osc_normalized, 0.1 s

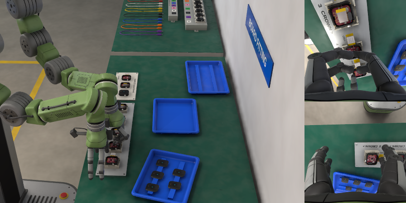R 461 -274 866, 1 -5 -100, -8 100 -5, 126, tips 18 -74 147, 18 74 147, -18 74 147, -18 -74 147. L 490 -129 843, 8 -2 -100, 98 -18 8, 0, tips 0 -3 145, 18 -11 108, -18 -11 108, -18 12 108. Base. Camera 776 -1388 1883, -9 83 -55, 99 11 0

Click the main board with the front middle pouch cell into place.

[0.000, 0.000, 0.000, 0.000, 0.000, 0.000, -1.00, 0.000, 0.000, 0.000, 0.000, 0.000, 0.000, 0.000, 0.000, 0.000, 0.000, 0.000, 0.000, 0.002, 0.000, -0.009, 0.000, 0.000, 0.000, 1.00, 0.000, 0.000, 0.000, 0.000, 0.000, 0.000, 0.000, 0.000, 0.000, 0.000, 0.000, 0.000, 0.000, 0.000, 0.000]
